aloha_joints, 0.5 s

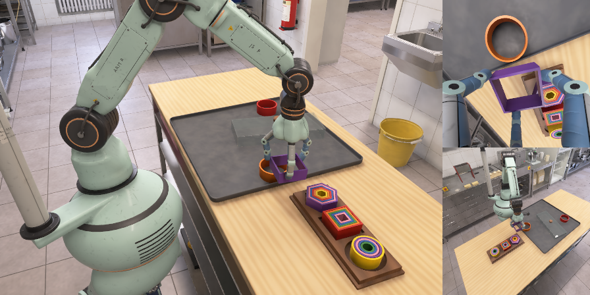R joints 137 36 98 7 53 25, -397 -356 107, 1 0 -100, -98 -22 -1, 91, tips 0 -55 147, 45 25 146, -46 27 147. Torso joints 272. Base. Camera -838 340 705, 58 -59 -56, -72 -70 -1
[2.397, 0.630, 1.708, 0.126, 0.924, 0.441, 0.64, 0.000, -0.055, 0.147, 0.045, 0.025, 0.146, -0.046, 0.027, 0.147, 0.272, 0.000, 0.000, 0.000]

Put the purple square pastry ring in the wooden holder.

[2.564, 0.893, 1.265, 0.085, 1.109, 0.224, 0.54, 0.000, -0.048, 0.147, 0.035, 0.021, 0.146, -0.036, 0.021, 0.146, 0.272, 0.000, 0.000, 0.000]
